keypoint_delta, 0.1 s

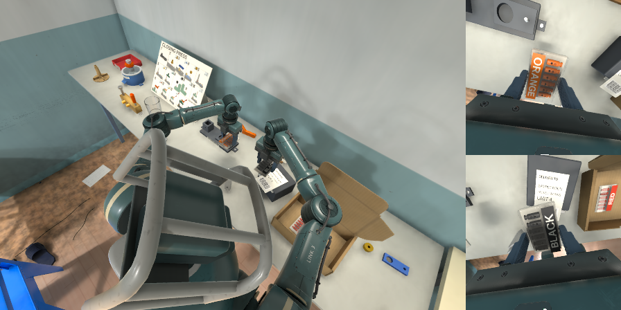R 166 705 525, 0 100 0, 76 0 -65, 58. L 9 745 703, -1 100 0, 76 1 -66, 58. Base. Camera 931, 3 78 63, 100 -4 0

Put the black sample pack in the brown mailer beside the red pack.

R500500500503499497496499503 L500500500496500503503500497 B492470487
